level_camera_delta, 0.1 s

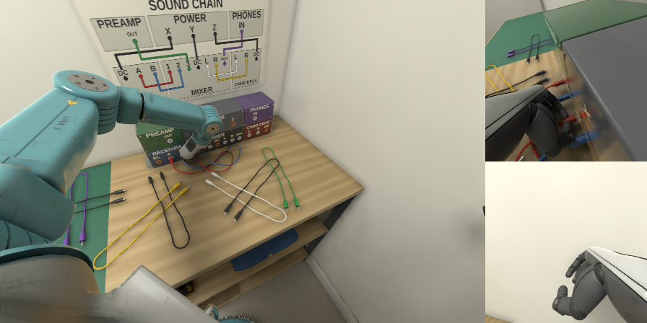R 451 270 180, -10 58 81, 89 -31 33, 11, tips 18 29 106, 18 65 107, 6 44 74. L -186 493 527, 4 87 50, 80 -32 50, 0, tips 15 -36 107, 18 -56 109, 7 -45 63. Base. Head 28 45. Camera 511, 0 71 71, 100 0 0

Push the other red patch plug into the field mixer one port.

R499500501500500500501t500500500i500500500m500500500 L495500509500499500500t507472478i507528476m500500500 B500500500 E499500
